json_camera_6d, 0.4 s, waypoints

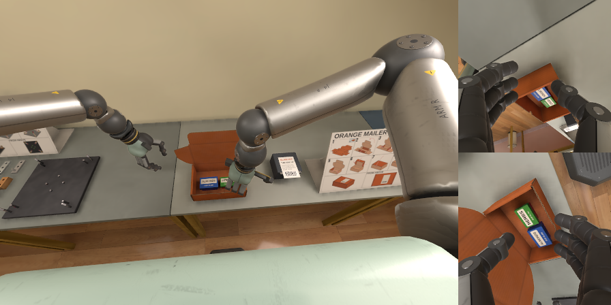R 34 97 615, -8 42 90, -35 84 -42, 52, tips 0 -36 145, 23 34 146, 0 34 146, -23 34 146. L -292 28 696, 28 53 80, 46 -81 37, 43, tips 0 31 145, 23 -30 147, 0 -30 147, -23 -30 147. Base. Head -5 54. Camera 761, 0 -58 -81
{"right": {"position": [0.034, 0.097, 0.615], "rotation": [0.935, 0.345, -0.080, -0.345, 0.838, -0.422], "gripper": 0.052, "thumb": [0.000, -0.036, 0.145], "index": [0.023, 0.034, 0.146], "middle": [0.000, 0.034, 0.146], "ring": [-0.023, 0.034, 0.146]}, "left": {"position": [-0.292, 0.028, 0.696], "rotation": [-0.844, -0.263, 0.468, 0.457, -0.809, 0.370], "gripper": 0.043, "thumb": [0.000, 0.031, 0.145], "index": [0.023, -0.030, 0.147], "middle": [0.000, -0.030, 0.147], "ring": [-0.023, -0.030, 0.147]}, "base": [0.000, 0.000, 0.000], "head": [-0.080, 0.948]}

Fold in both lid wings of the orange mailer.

{"right": {"position": [0.051, 0.057, 0.622], "rotation": [0.984, -0.094, 0.149, 0.155, 0.867, -0.475], "gripper": 0.046, "thumb": [0.000, -0.033, 0.145], "index": [0.023, 0.031, 0.146], "middle": [0.000, 0.031, 0.146], "ring": [-0.023, 0.031, 0.146]}, "left": {"position": [-0.290, 0.006, 0.665], "rotation": [-0.484, -0.705, 0.518, 0.850, -0.518, 0.090], "gripper": 0.044, "thumb": [0.000, 0.031, 0.145], "index": [0.023, -0.030, 0.147], "middle": [0.000, -0.030, 0.147], "ring": [-0.023, -0.030, 0.147]}, "base": [0.000, 0.000, 0.000], "head": [-0.081, 0.948]}
